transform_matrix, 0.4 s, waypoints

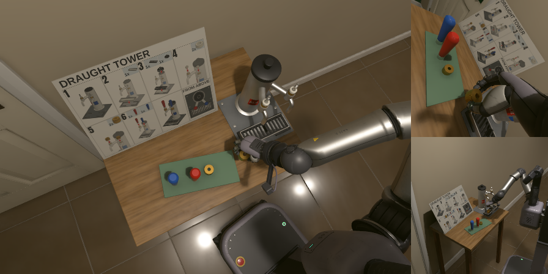R 428 7 912, 0 0 -100, 97 22 0, 25, tips 12 20 104, 20 57 105, 5 58 106, -8 35 47. Base. Camera 371 255 1668, 21 -24 -95, -60 -80 7
matrix: -0.223 0.975 -0.001 0.428 0.975 0.223 0.001 0.007 0.001 -0.001 -1.000 0.912; gripper: 0.025; thumb: 0.012 0.020 0.104; index: 0.020 0.057 0.105; middle: 0.005 0.058 0.106; ring: -0.008 0.035 0.047
base: 0.000 0.000 0.000

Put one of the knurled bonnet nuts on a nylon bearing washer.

matrix: -0.546 0.838 -0.002 0.422 0.838 0.546 0.005 -0.048 0.005 0.001 -1.000 0.971; gripper: 0.011; thumb: 0.013 0.033 0.101; index: 0.019 0.051 0.104; middle: 0.005 0.050 0.103; ring: -0.009 0.036 0.047
